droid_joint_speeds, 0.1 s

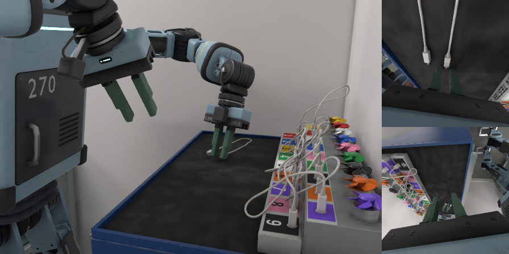R joints 111 68 -89 130 -77 67 -33, 363 -196 198, 22 45 -87, -96 -5 -27, 30. L joints 96 41 -102 96 -73 68 -66, 441 157 21, -15 -31 -94, 91 -42 0, 18. Torso joints 517. Base. Camera 575 -730 310, -22 94 -24, 97 23 0

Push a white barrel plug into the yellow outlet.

[0.00, -0.01, 0.00, 0.00, 0.00, 0.00, 0.01, 0.73, -0.08, 0.19, 0.26, -0.18, 0.45, 0.13, -0.44, 0.60, 0.000, 0.000, 0.000, 0.00]
